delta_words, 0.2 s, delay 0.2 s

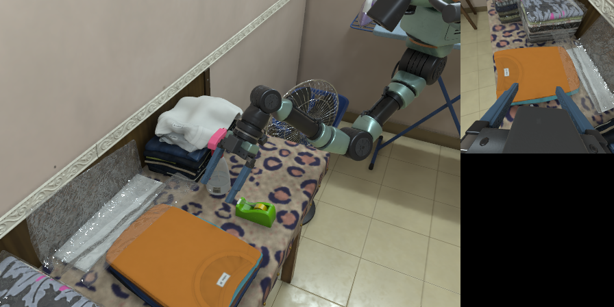R -29 655 690, -47 77 -43, -68 0 73, 80. Camera 876, 0 62 78, 100 0 0

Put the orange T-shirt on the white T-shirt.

R right 34 down 39 near 78 ccw 12
